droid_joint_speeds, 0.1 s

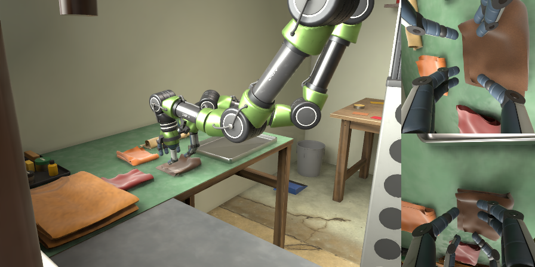R joints -19 12 90 -17 -54 -148, 625 -55 48, 18 12 -98, -98 12 -17, 32, tips 0 -25 146, 12 24 147, -12 24 146. L joints -15 27 71 5 -109 -15, 646 28 51, 39 -35 -85, -78 37 -51, 33, tips 0 26 145, 12 -24 146, -12 -24 147. Torso joints 602. Base. Camera -74 1053 534, 46 -83 -30, -87 -48 -1

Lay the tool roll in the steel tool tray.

[0.05, 0.06, -0.07, 0.04, 0.03, -0.05, 0.74, 0.000, 0.000, 0.000, 0.000, 0.000, 0.000, 0.000, 0.000, 0.000, -0.01, 0.06, -0.09, 0.00, 0.04, 0.00, 0.74, 0.000, 0.000, 0.000, 0.000, 0.000, 0.000, 0.000, 0.000, 0.000, 0.000, 0.000, 0.000, 0.00]
